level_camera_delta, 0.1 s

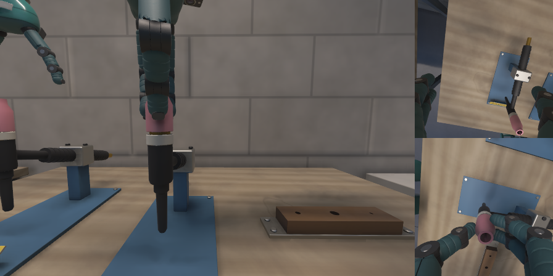R -49 -20 167, 0 100 1, -28 -1 96, 17, tips 0 -18 145, 12 16 145, -12 17 146. L -385 -96 339, 0 100 0, 99 0 16, 126, tips 0 75 145, 12 -74 147, -12 -74 147. Base. Camera 161, 0 9 100, 100 0 0

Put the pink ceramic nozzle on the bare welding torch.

R499502500500559501485t500514495i500491497m500490497 L500500500 B500500500
